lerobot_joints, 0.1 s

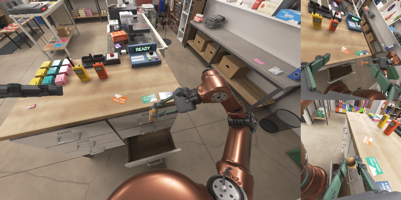R joints 66 69 -6 120 -70 80 -34, 506 -102 678, 23 74 -63, 93 1 36, 28. L joints 102 91 -28 95 -57 90 26, 535 226 877, 45 -60 -66, -48 -79 38, 138. Torso joints 155. Camera 268 -18 1108, 58 -14 -80, -24 -97 0
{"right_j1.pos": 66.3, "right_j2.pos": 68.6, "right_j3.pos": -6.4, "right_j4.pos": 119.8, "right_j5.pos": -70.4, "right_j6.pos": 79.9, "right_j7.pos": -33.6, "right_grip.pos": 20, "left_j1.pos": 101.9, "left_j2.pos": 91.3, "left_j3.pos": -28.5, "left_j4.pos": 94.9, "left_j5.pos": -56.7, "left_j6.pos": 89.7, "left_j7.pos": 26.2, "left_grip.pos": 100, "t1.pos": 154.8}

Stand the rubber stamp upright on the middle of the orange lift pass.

{"right_j1.pos": 83.7, "right_j2.pos": 62.8, "right_j3.pos": -17.5, "right_j4.pos": 111.5, "right_j5.pos": -74.2, "right_j6.pos": 83.4, "right_j7.pos": -35.0, "right_grip.pos": 15, "left_j1.pos": 101.9, "left_j2.pos": 91.4, "left_j3.pos": -28.4, "left_j4.pos": 94.8, "left_j5.pos": -56.5, "left_j6.pos": 89.7, "left_j7.pos": 26.2, "left_grip.pos": 100, "t1.pos": 154.5}
